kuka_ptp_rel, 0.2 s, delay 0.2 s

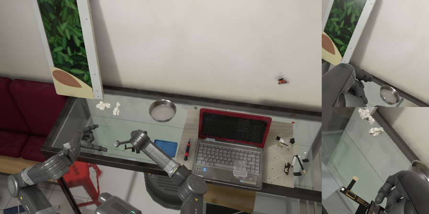R joints 78 -2 -65 69 44 -80 40, 566 116 49, 0 0 -100, 92 38 0, 11, tips 18 29 107, 17 64 108, 6 44 66, -10 41 59, -22 41 53. L joints 79 55 -21 137 65 -97 117, 387 191 346, 55 -70 -45, -82 -57 -10, 72, tips 15 12 123, 16 -105 124, 6 -44 74, -10 -40 67, -21 -39 59. Torso joints 377. Camera -336 -265 1422, 64 18 -75, 21 -98 -5

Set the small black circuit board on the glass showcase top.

R: PTP_REL {A1 0.82, A2 -0.72, A3 -3.40, A4 -1.45, A5 1.58, A6 2.43, A7 1.63}
R: GRIP(0.0)
L: PTP_REL {A1 -0.12, A2 0.08, A3 0.06, A4 0.08, A5 0.00, A6 0.06, A7 0.02}
L: GRIP(72.0)
